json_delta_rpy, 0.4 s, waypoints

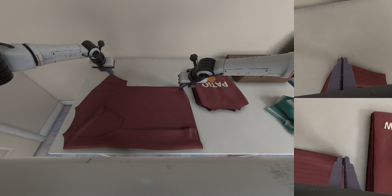R 575 -229 839, 46 0 -89, -1 -100 0, 6. L 696 257 843, 45 0 -89, 0 -100 0, 3. Base. Head 0 55. Camera 142 0 1314, 57 0 -82, 0 -100 0

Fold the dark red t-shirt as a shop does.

{"right": {"position": {"x": -7.0, "y": -0.1, "z": 7.2}, "rotation": {"roll": 0.0, "pitch": -1.0, "yaw": 0.0}, "grip": 0.06}, "left": {"position": {"x": -9.7, "y": 1.6, "z": 19.9}, "rotation": {"roll": 0.0, "pitch": -1.5, "yaw": 0.0}, "grip": 0.00}}
